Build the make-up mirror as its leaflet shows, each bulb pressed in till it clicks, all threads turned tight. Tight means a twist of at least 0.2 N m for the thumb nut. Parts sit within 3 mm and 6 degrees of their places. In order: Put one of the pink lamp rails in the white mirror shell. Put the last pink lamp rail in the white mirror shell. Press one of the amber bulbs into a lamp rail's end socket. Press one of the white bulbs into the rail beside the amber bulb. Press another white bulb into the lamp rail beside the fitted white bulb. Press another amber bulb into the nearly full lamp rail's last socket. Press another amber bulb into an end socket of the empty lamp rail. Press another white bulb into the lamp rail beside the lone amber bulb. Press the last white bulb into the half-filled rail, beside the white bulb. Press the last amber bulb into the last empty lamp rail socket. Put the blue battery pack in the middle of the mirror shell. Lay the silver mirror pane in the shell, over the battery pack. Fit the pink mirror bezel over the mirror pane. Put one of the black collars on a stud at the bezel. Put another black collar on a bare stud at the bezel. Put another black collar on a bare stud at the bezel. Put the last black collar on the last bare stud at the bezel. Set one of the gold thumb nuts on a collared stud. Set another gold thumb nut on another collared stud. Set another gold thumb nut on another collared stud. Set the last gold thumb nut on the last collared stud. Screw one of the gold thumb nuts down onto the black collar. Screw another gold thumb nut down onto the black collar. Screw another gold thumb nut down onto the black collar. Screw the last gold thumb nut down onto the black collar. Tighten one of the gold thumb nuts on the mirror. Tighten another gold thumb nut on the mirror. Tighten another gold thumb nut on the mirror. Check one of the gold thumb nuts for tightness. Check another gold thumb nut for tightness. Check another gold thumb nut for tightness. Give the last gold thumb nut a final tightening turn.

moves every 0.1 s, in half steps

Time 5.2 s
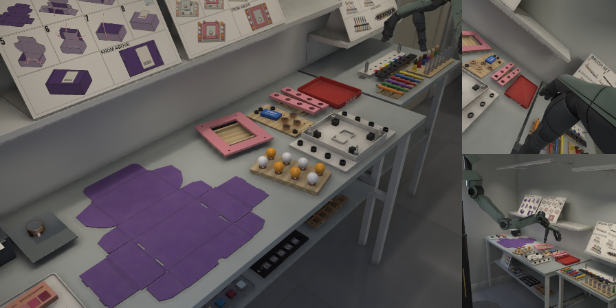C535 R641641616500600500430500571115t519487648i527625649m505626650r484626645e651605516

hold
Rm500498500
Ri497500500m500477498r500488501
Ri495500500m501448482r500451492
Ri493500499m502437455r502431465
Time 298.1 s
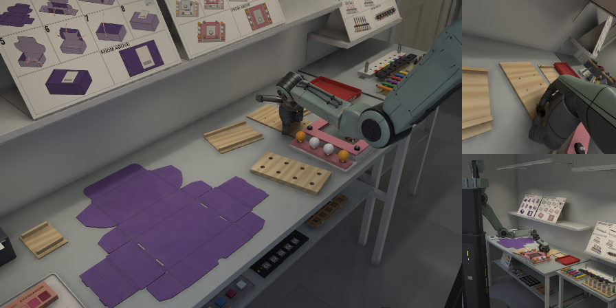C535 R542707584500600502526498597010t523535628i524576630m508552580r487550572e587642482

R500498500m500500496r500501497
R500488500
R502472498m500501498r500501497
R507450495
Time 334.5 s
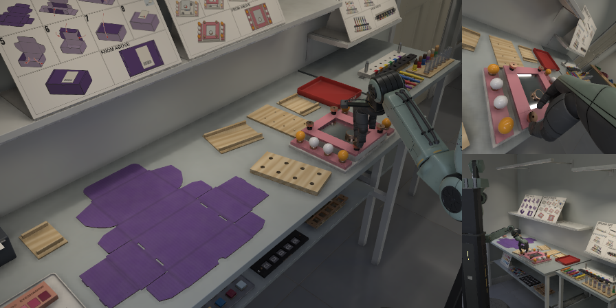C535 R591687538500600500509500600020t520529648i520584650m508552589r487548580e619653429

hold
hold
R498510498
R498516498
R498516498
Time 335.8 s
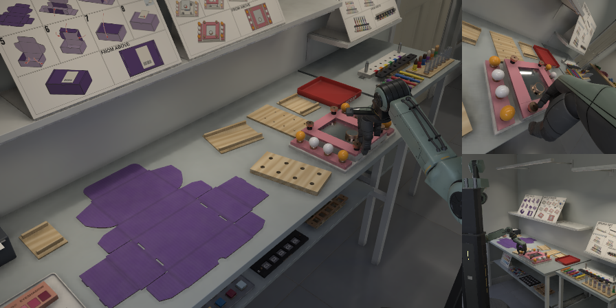C535 R594690533500600500509500600022t520529648i519587650m508552589r487548580e621652422

R501500474i501494499
R490500476i501493499
R482502476i501492499
R474502485
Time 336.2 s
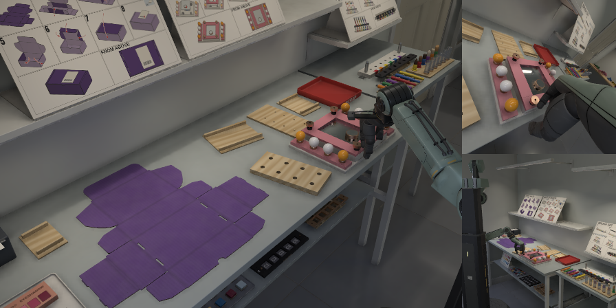C535 R594690528501600500509500600020t520529648i520583650m508552589r487548580e623651418

R469502492
R467502502
R473500511i500502500
R480498519i500504501
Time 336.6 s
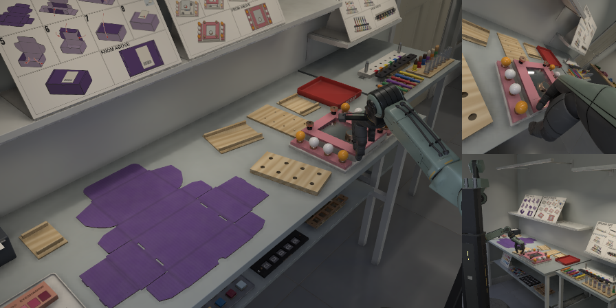C535 R587691528501600500509500600018t520529648i521579649m508552589r487548580e625652421

R486498520i499505501
R487494514i499507501
R489488506i498508501
R493484505i499503500
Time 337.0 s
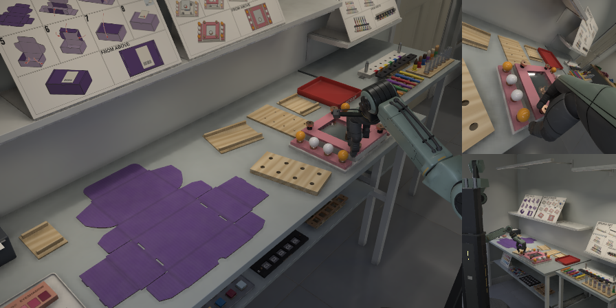C535 R584689530500600500509500600020t520529648i520584650m508552589r487548580e623652425

R497482506i500499500
R499490504
hold
R500500502
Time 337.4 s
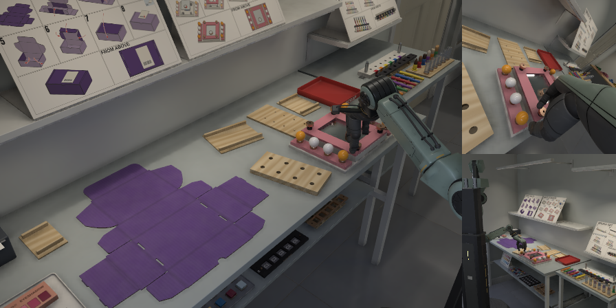C535 R584687531500600500509500600020t520529648i520583650m508552589r487548580e622653426

hold
R500498500
R505488505
R514480513
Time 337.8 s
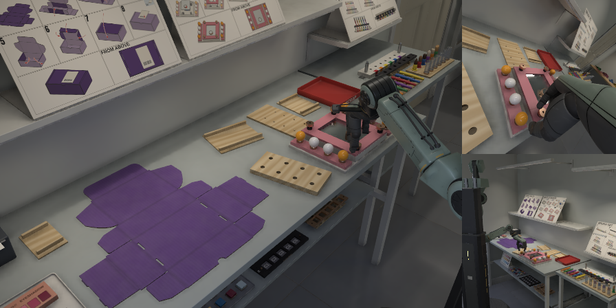C535 R584686532500600500509500600020t520529648i520583650m508552589r487548580e622653427

R532486533
R551494551
R563498563
R569500566
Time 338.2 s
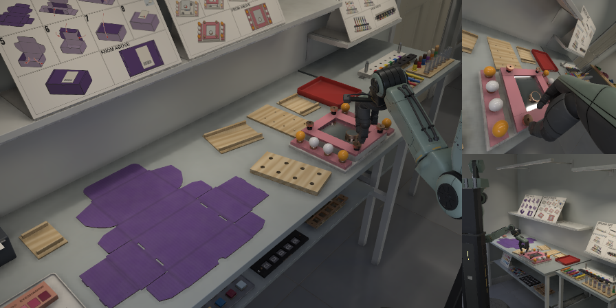C535 R594684542500600500508500600020t520529648i520583650m508552589r487548580e617654433

R568500568
R568500568
R565502564
R558506556
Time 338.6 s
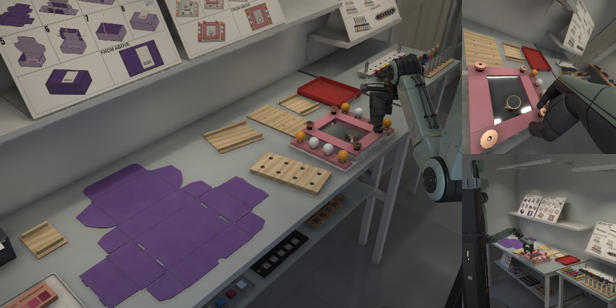C535 R609684557500600499508501600020t520529648i520583650m508552589r487548580e615654445

R541512541
R524514523
R510510510
hold
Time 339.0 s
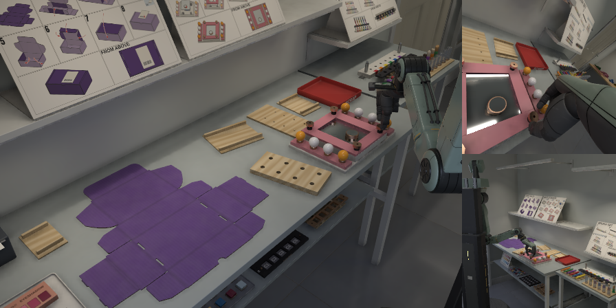C535 R615687563500600500508500600020t520529648i520583650m508552589r487548580e615654450

hold
hold
hold
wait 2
R500504498
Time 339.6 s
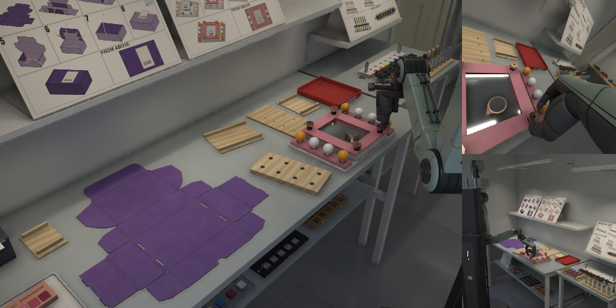C535 R615687563500600500509500600020t520529648i520583650m508552589r487548580e615654450

R501510496
R501512496
R499510494
R500506490
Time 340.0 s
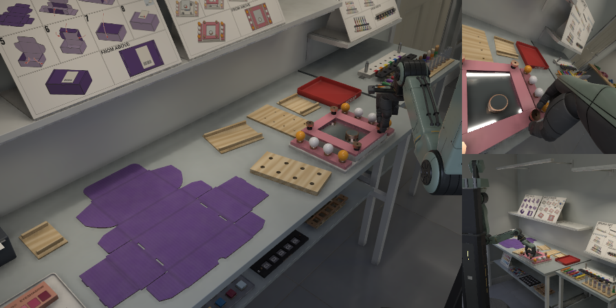C535 R615689562500600500509500600020t520529648i520583650m508552589r487548580e615654448

R501502486
R509500487
R517502487
R518502483
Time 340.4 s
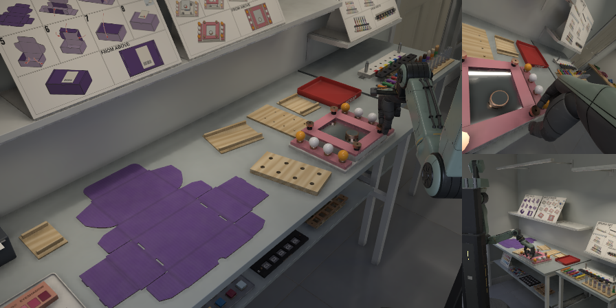C535 R617689560500600500509500600022t520529648i520587650m508552589r487548580e615654446

R514500478i500495499
R507502475i500494499
R499502473i501493499
R491502474i501492499
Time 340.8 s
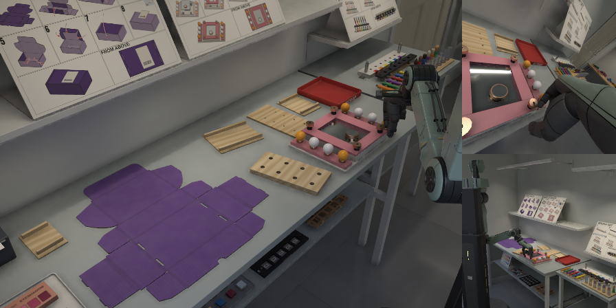C535 R619689555500600501509499600022t520529648i519588650m508552589r487548580e615654442

R482502476i501491499
R474502485i501492499
R469502494
R469502502
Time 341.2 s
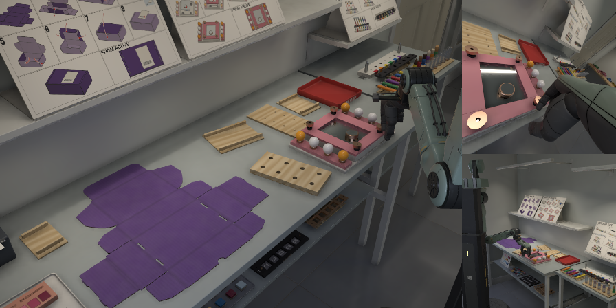C535 R615689552500600500509500600018t520529648i520578649m508552589r487548580e615654438

R476502510i500503500
R483500515i499504501
R488498520i499505501
R495498526i499507501
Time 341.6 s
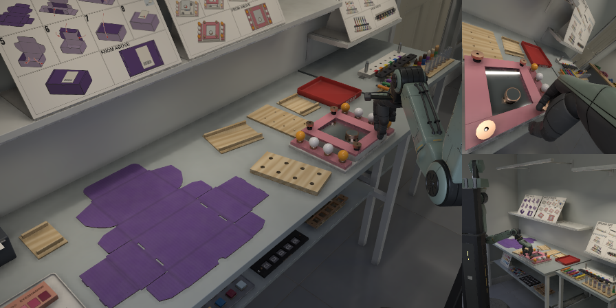C535 R610690554500600500509500600017t520529648i521577649m508552589r487548580e615654441

R503498529i499509501
R513498525i498510501
R521498520
R524500511i498507501
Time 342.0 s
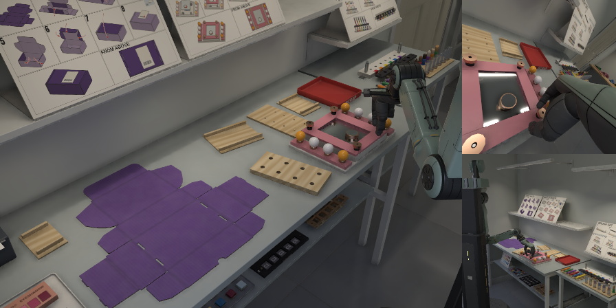C535 R612689560500600500508500600021t520529648i520585650m508552589r487548580e615654446

R526502505i498503501
R525500499
R522500492i500497500
R517500487i501495499
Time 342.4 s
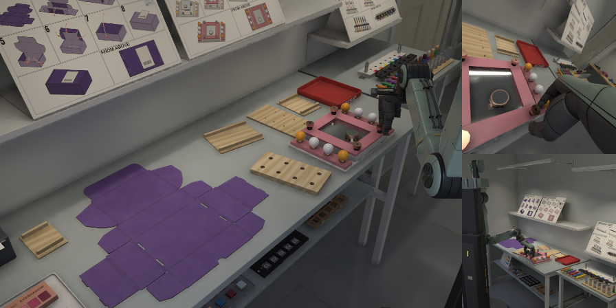C535 R617690559500600500509500600023t520529648i519589651m508552589r487548580e615654446

R514500482i501494499
R507500477i501494499
R501502474i501493499
R491500474i501492499
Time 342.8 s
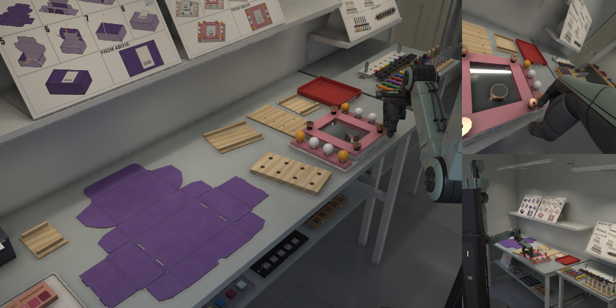C535 R619690556500600500509500600022t520529648i519588650m508552589r487548580e615654442

R482502476i501491499
R475502483i501491499
R469504494
R469502504
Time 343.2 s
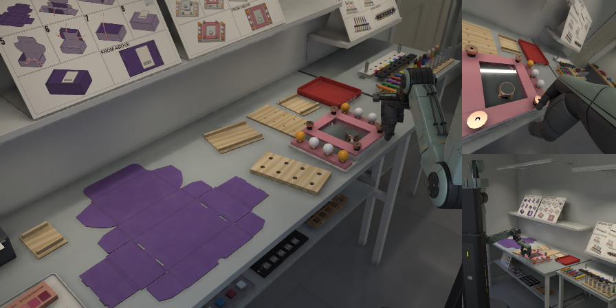C535 R615690552500600500509500600018t520529648i520579649m508552589r487548580e615654438

R474500509i500503500
R481500515i499505500
R488500520i499506501
R495498526
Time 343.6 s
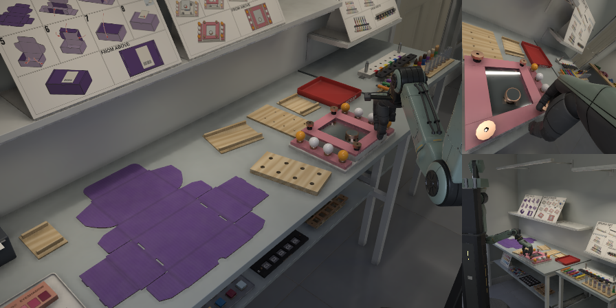C535 R610690554500600500509500600017t520529648i521578649m508552589r487548580e615654441

R503498527i499508502
R513500525i498508501
R521500520i498509501
R526500511i498508501
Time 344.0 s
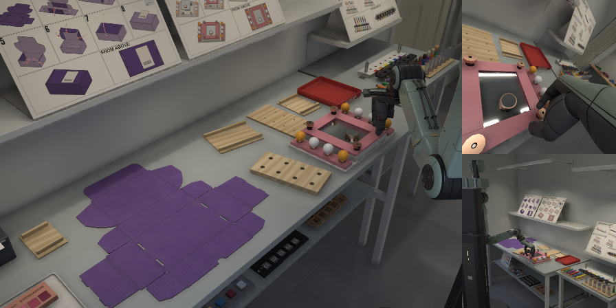C535 R611690560500600500508500600021t520529648i520585650m508552589r487548580e615654446

R526500503
R525500499i499500500
R522500492i500498500
R517500487i500496499
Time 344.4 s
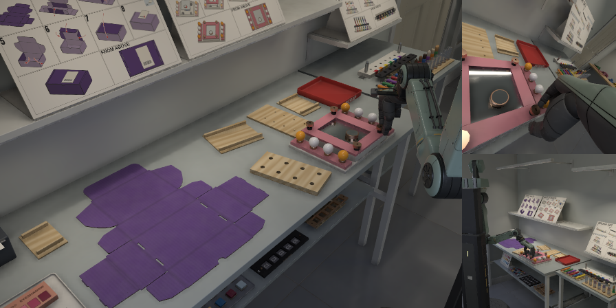C535 R617690559500600500509500600023t520529648i519589651m508552589r487548580e615654446

R514500482i501494499
R507500477i501494499
R499502473i501493499
R491502474
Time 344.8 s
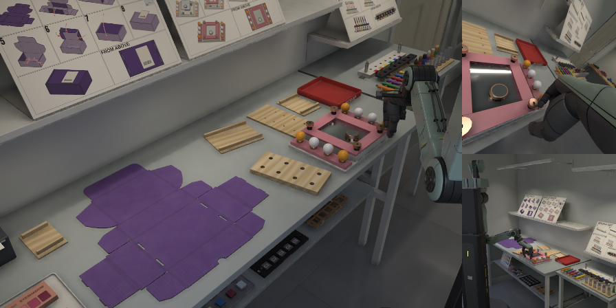C535 R619690555500600500509499600022t520529648i519588650m508552589r487548580e615654441

R482502476i501491499
R474502485i501492499
R469502494
R469502502i500500501
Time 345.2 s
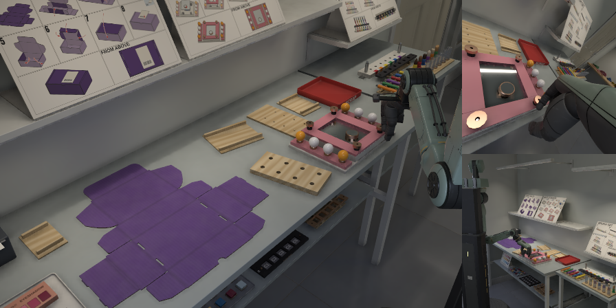C535 R615690552500600500509500600018t520529648i520579649m508552589r487548580e615654438

R474500509i500503501
R480500517i499504500
R488500522i499505500
R497498526i499507501
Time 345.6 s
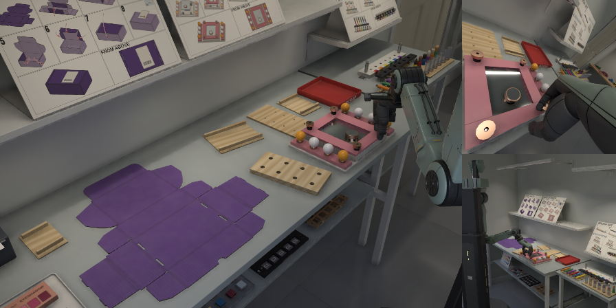C535 R610690554500600500509500600016t520529648i521577649m508552589r487548580e615654441

R503498527i499509502
R512498525i498510502
R521498520i498510501
R526500513i498508500
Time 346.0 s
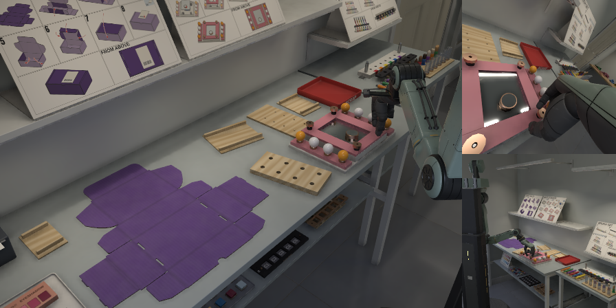C535 R612690559500600500508500600021t520529648i520585650m508552589r487548580e615654446

R525500507i498504500
R517494509i499500500
R506488513i500497500
R500488512i501495500
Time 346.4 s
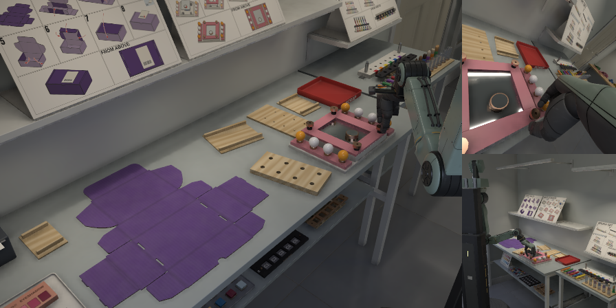C535 R615689562500600500509500600022t520529648i519588650m508552589r487548580e615654448

R500490508
R501492504
hold
Ri500499499
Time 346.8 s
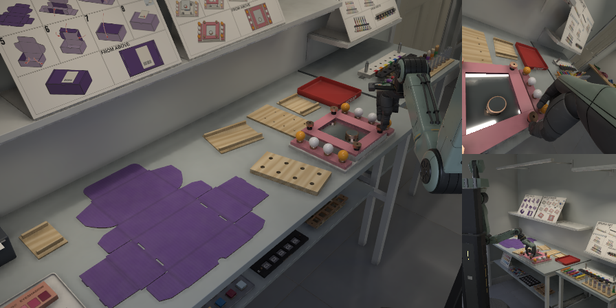C535 R615687563500600500509500600021t520529648i520584650m508552589r487548580e615654450

hold
Ri500499500
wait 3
R500506498
R501512496
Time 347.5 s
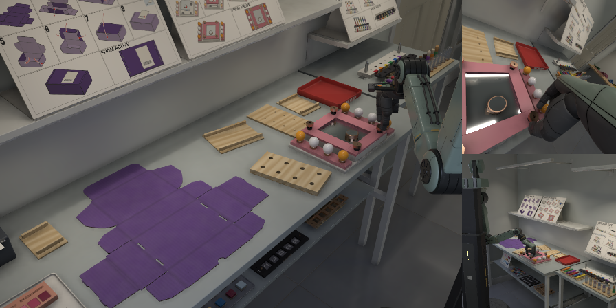C535 R615688563500600500509500600020t520529648i520583650m508552589r487548580e615654450

R499514496
R499512494
R498506489
R501502486
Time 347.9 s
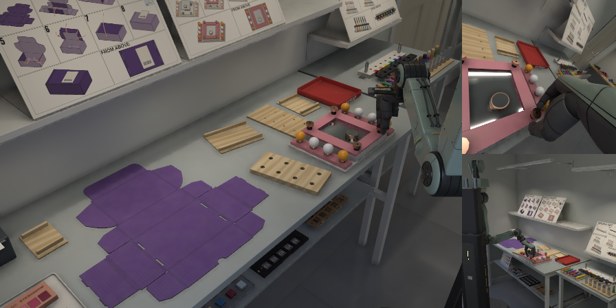C535 R615690561500600500509500600020t520529648i520584650m508552589r487548580e615654448

R509500487
R517500487
R518500483i500496499
R514502478i500495499
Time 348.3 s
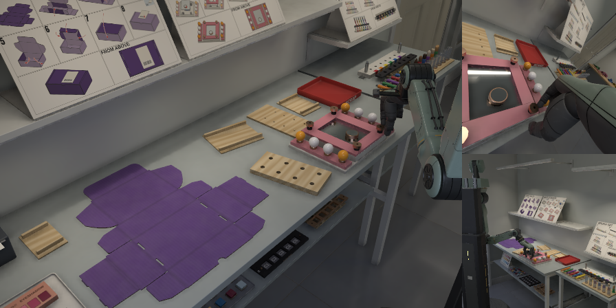C535 R618690558500600500509500600022t520529648i520588650m508552589r487548580e615654445

R507502475i500493499
R501502474
R491502474i501491499
R482502476
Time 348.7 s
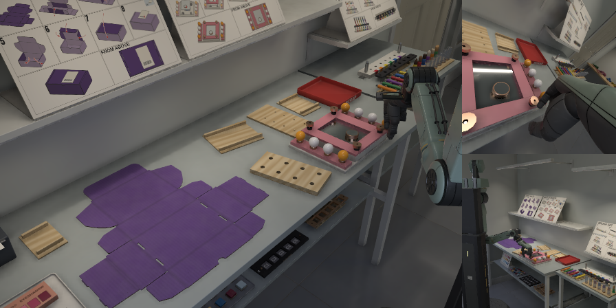C535 R619690553500600500509500600020t520529648i520583650m508552589r487548580e615654440

R474502485i501492498
R471502494i500496499
R471500503i500501500
R476500510i499504501
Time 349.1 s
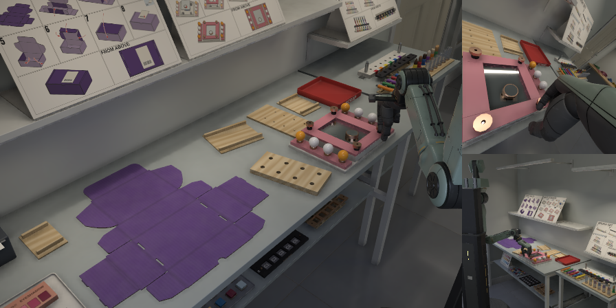C535 R613690552501600500509500600018t520529648i521578649m508552589r487548580e615654438

R481500515i499505501
R486500520
R495498526i499507501
R505498529i499508501
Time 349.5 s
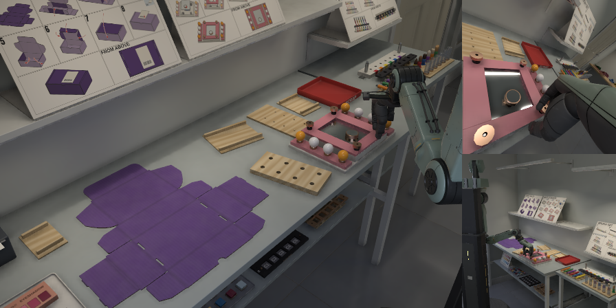C535 R610690556500600500508500600017t520529648i521578649m508552589r487548580e615654442

R513498527i498509502
R521498520i498510502
R526500513i498509501
R527502505i498504500
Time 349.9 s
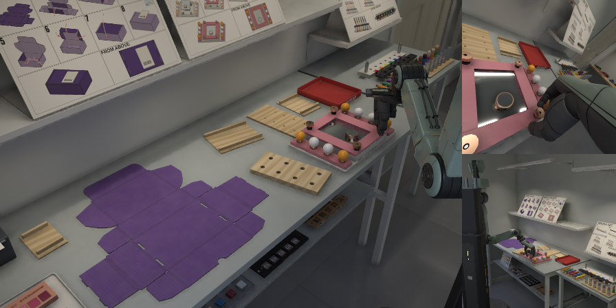C535 R614690560500600500508500600023t520529648i519589651m508552589r487548580e615654446

R525500499
R522500492i499498500
R517500485i501496499
R514500480i501494499
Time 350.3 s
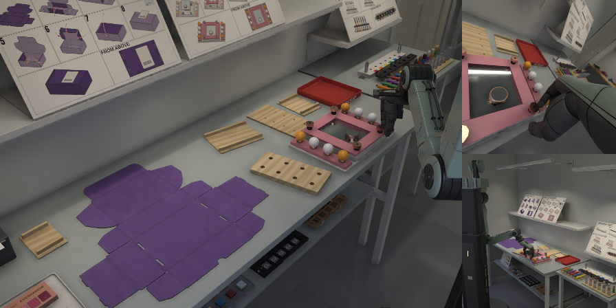C535 R618690558500600500509500600022t520529648i519588650m508552589r487548580e615654445

R507500477i501494499
R501500476i501493499
R490500476i501492499
R482502476i501492499
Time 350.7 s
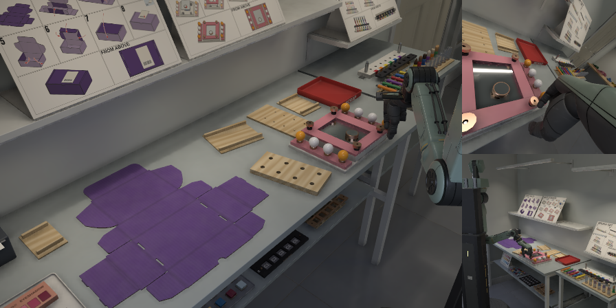C535 R619690553501600500509500600021t520529648i520585650m508552589r487548580e615654440

R475502483i501492499
R469504492
R469504502i500498500
R473502511i500502501
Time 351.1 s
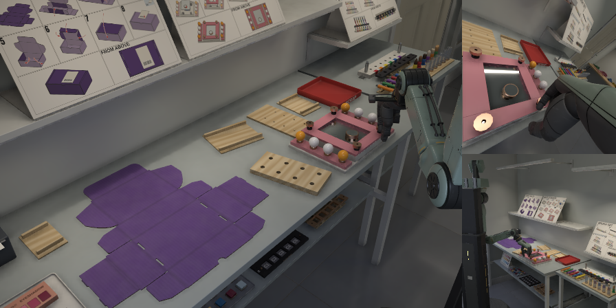C535 R613690552501600500509500600018t520529648i520579649m508552589r487548580e615654438

R482500517i500504501
R488498520i499505501
R495498526i499507501
R503498529i498508501
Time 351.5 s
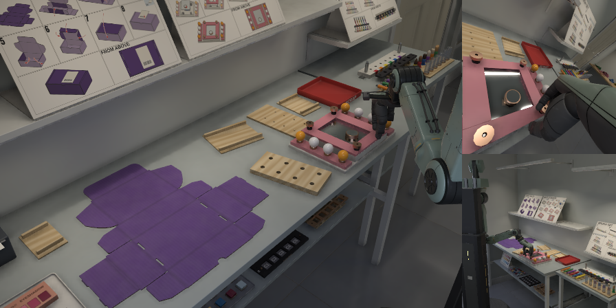C535 R610690556500600500508500600017t520529648i521578649m508552589r487548580e615654442

R513498525i498510501
R521498520i498510501
R526500513i498509501
R527502505i498504500
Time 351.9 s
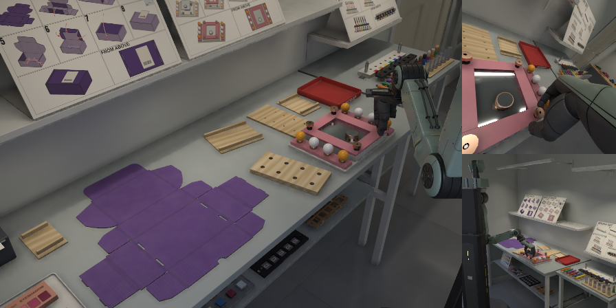C535 R614690560500600500508500600022t520529648i519589650m508552589r487548580e615654446

R525500499i499500500
R522498492i499498500
R517500485i501495500
R514500480
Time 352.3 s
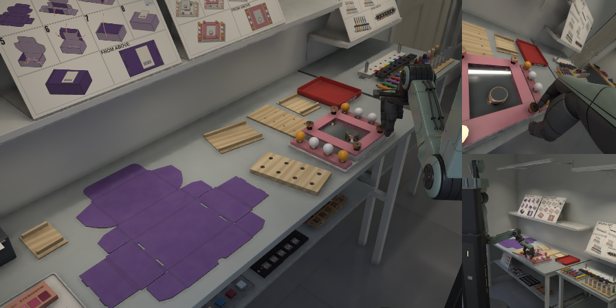C535 R618690558500600500509500600022t520529648i519588651m508552589r487548580e615654445

R507500477i501494499
R501502476i501493499
R490502476i501492499
R482502476i501492499
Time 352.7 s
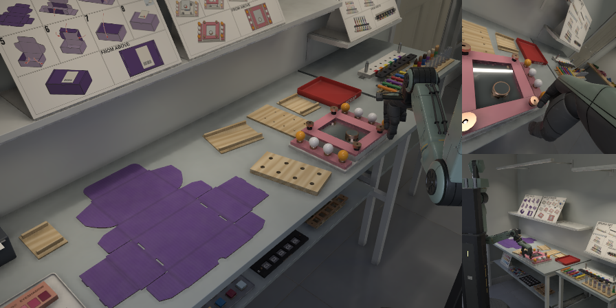C535 R619690553501600500509500600021t520529648i520585650m508552589r487548580e615654440

R475502483i501492499
R469502492
R467500502
R474500509i500503500
